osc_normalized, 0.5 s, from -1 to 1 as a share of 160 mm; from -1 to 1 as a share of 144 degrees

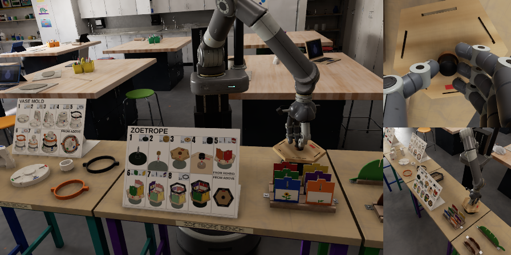R 473 335 126, 0 0 -100, -100 -1 0, 24, tips 0 -24 175, 30 19 177, 0 24 178, -30 20 177. Base. Camera 1516 -49 673, -91 -5 -40, -2 100 -7

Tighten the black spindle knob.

[0.002, -0.006, 0.000, 0.000, 0.000, -0.344, 0.90, 0.000, 0.048, -0.022, 0.000, -0.029, -0.010, 0.000, -0.038, -0.013, 0.000, -0.032, -0.008, 0.000, 0.000, 0.000]
